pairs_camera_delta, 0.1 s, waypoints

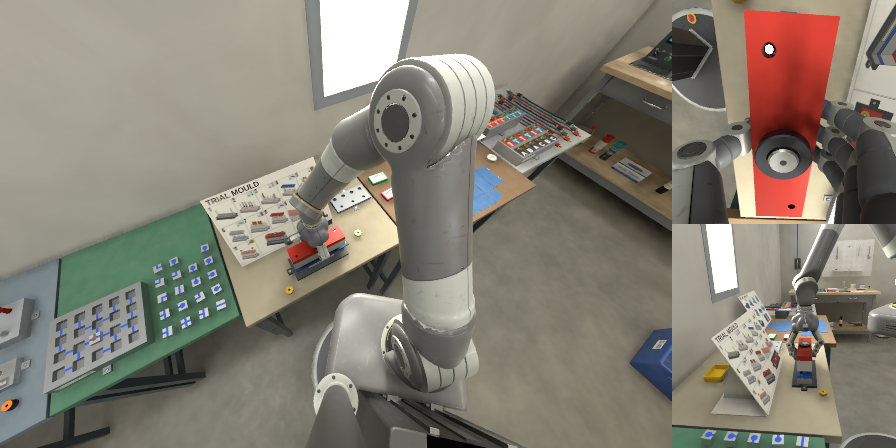R -72 83 834, 0 52 85, -49 -74 45, 52, tips 0 -39 175, 30 36 178, 0 36 178, -30 36 178. Base. Camera 858, 0 -52 -85

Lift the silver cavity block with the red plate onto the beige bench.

position x=+0 y=-39 z=-64 rotation rx=-0.2 ry=+0.1 rz=-0.3 grip=-15 thumb thumb_x=+0 thumb_y=+33 thumb_z=-12 index index_x=+0 index_y=-18 index_z=-5 middle middle_x=+0 middle_y=-18 middle_z=-5 ring ring_x=+0 ring_y=-18 ring_z=-5 | base forward=+1 left=+0 turn_left=+0.0
